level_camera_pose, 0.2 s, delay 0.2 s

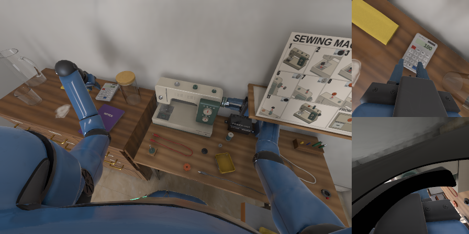R 289 552 494, -96 0 29, -4 99 -13, 31. L -471 529 595, -9 87 49, 98 0 18, 36. Base. Camera 757, 0 81 59, 100 0 0
R572638373404500529496599487031 L382632399491587549598500518036 B500500500

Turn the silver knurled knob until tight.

R572638373404500528510593535046
